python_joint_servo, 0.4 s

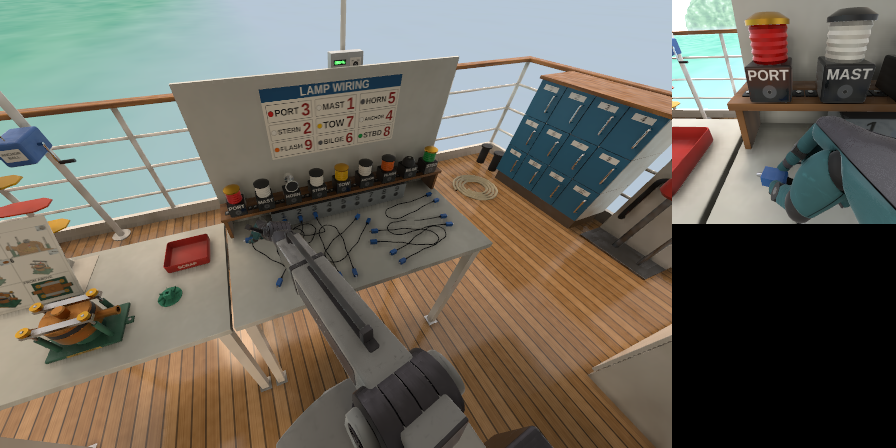R joints -5 78 113 24 -30 24, 778 146 83, 21 60 -77, 94 -34 -1, 0, tips 15 37 121, 16 61 122, 7 32 72, -8 28 66, -17 31 57. Torso joints 674. Base. Camera 27 135 836, 64 -31 -71, -44 -90 0
arm.servo_j([-0.093, 1.361, 0.113, 0.416, -0.517, 0.413])
arm.gripper.move(0.000)
arm.move_thumb(0.015, 0.037, 0.121)
arm.move_index(0.016, 0.061, 0.122)
arm.move_middle(0.007, 0.032, 0.072)
arm.move_ring(-0.008, 0.028, 0.066)
arm.move_little(-0.017, 0.031, 0.057)
torso.move(0.674)
base.move(0.000, 0.000, 0.000)

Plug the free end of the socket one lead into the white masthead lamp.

arm.servo_j([-0.206, 1.410, 0.093, -0.557, -0.627, 1.660])
arm.move_thumb(0.021, 0.072, 0.100)
arm.move_index(0.024, 0.024, 0.103)
arm.move_middle(0.007, 0.032, 0.070)
arm.move_ring(-0.008, 0.029, 0.064)
